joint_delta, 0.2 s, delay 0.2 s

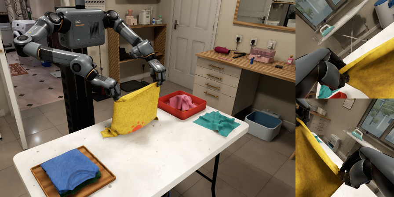R joints 46 61 -53 91 73 -31 14, 701 -202 265, 15 28 -95, 88 40 25, 0, tips 18 44 121, 24 58 124, 6 53 123, -14 43 56. L joints 46 29 -45 86 20 -71 53, 704 89 266, 10 0 -100, -100 0 -10, 0, tips 18 -44 121, 25 -59 125, 6 -54 123, -14 -43 56. Torso joints 738. Base. Camera 1512 -776 735, -64 63 -43, 69 72 4

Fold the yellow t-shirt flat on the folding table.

R537436482394538488423500t501511496i499490496m500495497r500500500 L527469489401508555484500t502488495i499511496m500506497r500500500 B500500500
